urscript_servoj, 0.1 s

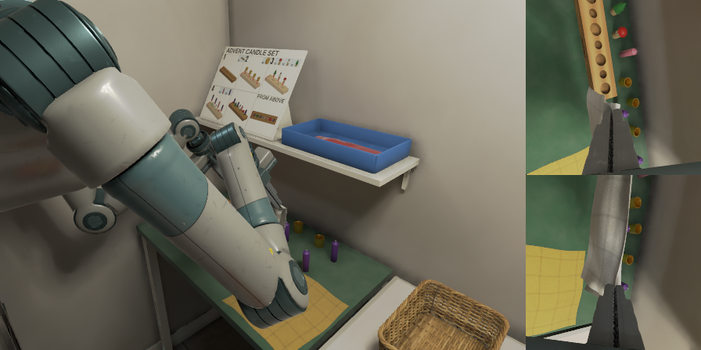R joints 28 19 -51 125 6 -106 -36, 560 -84 264, 57 0 -82, 82 0 57, 2. L joints 11 1 -24 127 -10 -104 110, 559 112 263, 57 1 -82, 82 -1 57, 2. Torso joints 915. Base. Camera -4 -648 705, 62 67 -41, 74 -68 0
servoj([0.4927, 0.3253, -0.8849, 2.1797, 0.1123, -1.8491, -0.6204]) # right
rq_move(251) # right
servoj([0.1937, 0.0094, -0.4191, 2.2097, -0.1691, -1.8196, 1.9116]) # left
rq_move(251) # left
set_torso([0.915])
set_base([0.000, 0.000, 0.0000])

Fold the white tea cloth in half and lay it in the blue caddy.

servoj([0.4985, 0.3980, -0.8746, 2.2561, 0.0536, -1.7916, -0.6236]) # right
rq_move(245) # right
servoj([0.2089, -0.0128, -0.4956, 2.2291, -0.2653, -1.7402, 1.9483]) # left
rq_move(245) # left
set_base([0.000, 0.000, -0.0004])
